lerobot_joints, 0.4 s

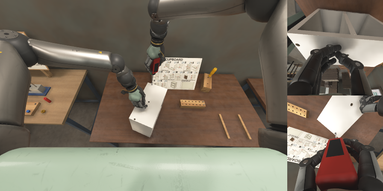R joints 117 8 -124 77 -65 33 46, 603 -62 419, 0 1 -100, -38 92 1, 35, tips 0 -22 143, 23 28 146, 0 31 146, -23 -15 136. L joints 95 27 -113 110 -50 8 -30, 424 5 279, -14 -35 -93, 92 -39 0, 0, tips 0 8 144, 23 6 140, 0 -6 147, -23 -2 145. Torso joints 922. Base. Head 0 57. Camera 121 1 855, 54 0 -84, 0 -100 0
{"right_j1.pos": 116.9, "right_j2.pos": 7.7, "right_j3.pos": -124.4, "right_j4.pos": 77.4, "right_j5.pos": -65.1, "right_j6.pos": 32.9, "right_j7.pos": 46.4, "right_grip.pos": 28, "right_thumb_x.pos": 0.0, "right_thumb_y.pos": -22.3, "right_thumb_z.pos": 142.8, "right_index_x.pos": 23.0, "right_index_y.pos": 28.3, "right_index_z.pos": 145.9, "right_middle_x.pos": 0.0, "right_middle_y.pos": 30.5, "right_middle_z.pos": 145.9, "right_ring_x.pos": -23.0, "right_ring_y.pos": -14.9, "right_ring_z.pos": 136.2, "left_j1.pos": 94.7, "left_j2.pos": 27.0, "left_j3.pos": -113.1, "left_j4.pos": 110.1, "left_j5.pos": -49.6, "left_j6.pos": 8.2, "left_j7.pos": -30.3, "left_grip.pos": 0, "left_thumb_x.pos": 0.0, "left_thumb_y.pos": 8.4, "left_thumb_z.pos": 144.3, "left_index_x.pos": 23.0, "left_index_y.pos": 6.0, "left_index_z.pos": 139.8, "left_middle_x.pos": 0.0, "left_middle_y.pos": -6.1, "left_middle_z.pos": 147.3, "left_ring_x.pos": -23.0, "left_ring_y.pos": -1.8, "left_ring_z.pos": 145.4, "t1.pos": 921.5, "forward.pos": 0.0, "left.pos": 0.0, "turn_left.pos": 0.0, "pan.pos": 0.0, "tilt.pos": 57.3}

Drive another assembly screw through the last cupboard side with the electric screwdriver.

{"right_j1.pos": 115.5, "right_j2.pos": 7.8, "right_j3.pos": -124.6, "right_j4.pos": 77.3, "right_j5.pos": -64.6, "right_j6.pos": 32.1, "right_j7.pos": 47.2, "right_grip.pos": 16, "right_thumb_x.pos": 0.0, "right_thumb_y.pos": 13.7, "right_thumb_z.pos": 121.8, "right_index_x.pos": 23.0, "right_index_y.pos": 2.7, "right_index_z.pos": 138.1, "right_middle_x.pos": 0.0, "right_middle_y.pos": 3.6, "right_middle_z.pos": 138.0, "right_ring_x.pos": -23.0, "right_ring_y.pos": -15.0, "right_ring_z.pos": 136.1, "left_j1.pos": 94.2, "left_j2.pos": 26.9, "left_j3.pos": -113.3, "left_j4.pos": 109.3, "left_j5.pos": -49.2, "left_j6.pos": 8.7, "left_j7.pos": -31.1, "left_grip.pos": 0, "left_thumb_x.pos": 0.0, "left_thumb_y.pos": 5.6, "left_thumb_z.pos": 143.3, "left_index_x.pos": 23.0, "left_index_y.pos": -2.1, "left_index_z.pos": 145.7, "left_middle_x.pos": 0.0, "left_middle_y.pos": -2.3, "left_middle_z.pos": 145.4, "left_ring_x.pos": -23.0, "left_ring_y.pos": -2.1, "left_ring_z.pos": 145.5, "t1.pos": 920.4, "forward.pos": -0.1, "left.pos": 0.1, "turn_left.pos": 0.0, "pan.pos": 0.1, "tilt.pos": 57.3}
